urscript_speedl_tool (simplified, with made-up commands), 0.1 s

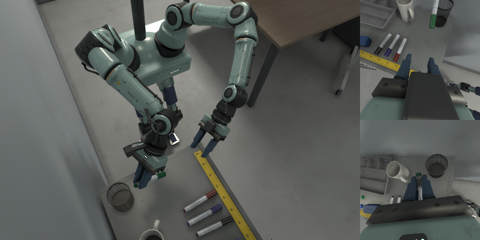R -110 816 260, -35 77 -53, -71 15 69, 15. L 85 859 392, -50 64 -58, -66 16 74, 45. Camera 1001, 2 86 51, 100 -2 0

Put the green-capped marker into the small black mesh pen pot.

right: speedl(in_tool([0.131, 0.052, 0.016, -0.01, 0.64, -0.16]), a=5)
right: rq_move(254)
left: speedl(in_tool([0.000, 0.000, 0.000, 0.00, 0.00, 0.00]), a=5)
left: rq_move(134)
